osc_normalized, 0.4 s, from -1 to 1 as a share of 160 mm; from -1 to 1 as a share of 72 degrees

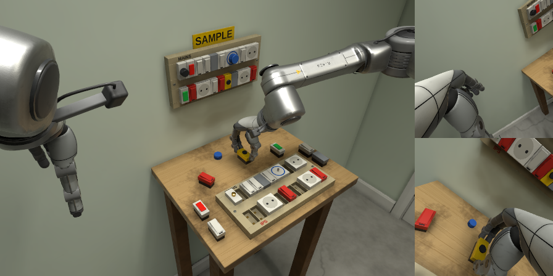R 624 -90 62, 0 0 -100, 100 0 0, 40, tips 14 22 134, 26 78 135, 7 78 135, -11 44 67. L 502 365 315, 0 0 -100, -100 0 0, 104, tips 9 10 133, 25 -112 135, 6 -113 135, -11 -113 131. Base. Camera 140 355 605, 67 -43 -60, -56 -83 -2

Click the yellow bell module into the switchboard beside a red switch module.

[-0.464, -0.085, 0.197, 0.000, 0.000, 0.000, 0.52, 0.001, 0.011, -0.001, -0.001, -0.008, -0.001, -0.002, -0.011, -0.003, 0.000, 0.007, -0.024, 0.000, 0.000, 0.000, 0.000, 0.000, 0.000, -1.00, 0.000, 0.000, 0.000, 0.000, 0.000, 0.000, 0.000, 0.000, 0.000, 0.000, 0.000, 0.000, 0.000, 0.000, 0.000]
